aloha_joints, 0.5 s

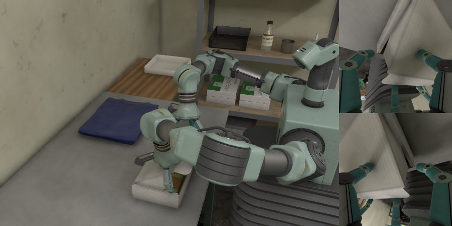R joints 100 17 -85 102 -97 93 26, 408 52 969, -15 31 -94, -86 -51 -3, 109, tips 0 -61 146, 51 30 147, -56 35 146. L joints -44 130 44 113 -69 78 -9, 402 231 970, -13 -32 -94, 89 -45 3, 109, tips 0 62 146, 52 -30 147, -56 -35 146. Torso joints 271. Base. Camera 170 1005 1657, 27 -82 -50, -95 -32 1
[-0.762, 2.261, 0.762, 1.968, -1.197, 1.358, -0.153, 0.77, 0.000, 0.062, 0.146, 0.052, -0.030, 0.147, -0.056, -0.035, 0.146, 1.742, 0.298, -1.483, 1.782, -1.695, 1.630, 0.462, 0.76, 0.000, -0.061, 0.146, 0.051, 0.030, 0.147, -0.056, 0.035, 0.146, 0.271, 0.000, 0.000, 0.000]

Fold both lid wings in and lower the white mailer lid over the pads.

[-0.787, 2.225, 0.718, 2.086, -1.398, 1.055, 0.057, 0.38, 0.000, 0.039, 0.145, 0.027, -0.016, 0.144, -0.029, -0.017, 0.145, 1.725, 0.311, -1.562, 1.895, -1.936, 1.498, 0.587, 0.53, 0.000, -0.045, 0.146, 0.033, 0.019, 0.146, -0.038, 0.022, 0.148, 0.270, 0.000, 0.000, 0.000]
